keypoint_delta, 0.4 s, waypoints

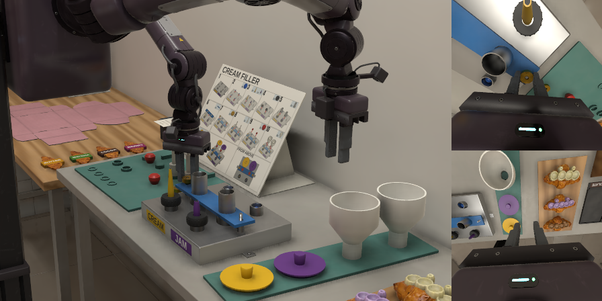R 209 468 1320, 0 100 0, 51 0 -86, 28. L -99 672 1723, 1 100 0, -90 0 43, 26. Base. Camera 1613, 0 33 94, 100 1 0

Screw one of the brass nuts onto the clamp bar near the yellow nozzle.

R501500500499501500498500500 L500500499489500505510500496 B500500500
